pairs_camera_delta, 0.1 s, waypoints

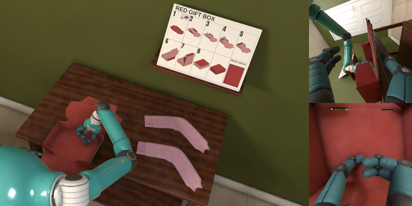R -360 195 1697, -48 73 49, -84 -54 -1, 0, tips 0 1 144, 12 11 108, -12 12 108. L -532 272 1580, 98 16 -10, 2 43 90, 94, tips 0 56 145, 12 -55 146, -12 -55 146. Base. Camera 1455, 13 -66 -74

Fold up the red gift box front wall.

R: position x=-1 y=+9 z=+7 rotation rx=+0.0 ry=+0.7 rz=-0.1 grip=+11 thumb thumb_x=+0 thumb_y=-17 thumb_z=+7 index index_x=+0 index_y=+1 index_z=+0 middle middle_x=+0 middle_y=+1 middle_z=+0 | L: position x=+7 y=-14 z=-22 rotation rx=+6.7 ry=-0.2 rz=-2.5 grip=+1 thumb thumb_x=+0 thumb_y=+0 thumb_z=+0 index index_x=+0 index_y=-1 index_z=+0 middle middle_x=+0 middle_y=+0 middle_z=+0 | base forward=+0 left=+0 turn_left=+0.0
